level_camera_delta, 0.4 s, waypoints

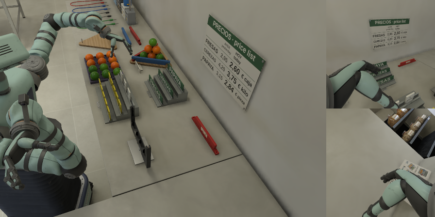R -249 456 280, 87 -11 -48, -48 5 -88, 81, tips 13 -10 103, 18 89 104, 3 90 105. L -179 649 1041, 23 77 -60, -94 0 -35, 81, tips 13 10 103, 18 -89 104, 3 -89 105. Base. Camera 922, 3 70 71, 100 -5 0

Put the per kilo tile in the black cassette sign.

R500500499500500500478t500517501i500484501m500484500 L500560500500500500478t500483501i500516501m500516500 B500500499
